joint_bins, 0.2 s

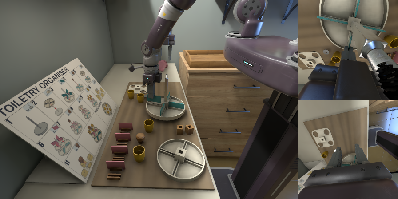R joints 20 41 -8 126 0 21 -110, 389 -308 209, 0 0 -100, -100 0 0, 42. L joints -36 64 13 69 0 35 -161, 460 -97 88, 0 0 -100, 30 96 0, 3. Torso joints 868. Base. Camera 437 529 449, 5 -85 -52, -100 -4 -2

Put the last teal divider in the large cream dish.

128 128 128 128 128 128 128 113 128 126 131 132 131 120 124 0 128 128 128 128
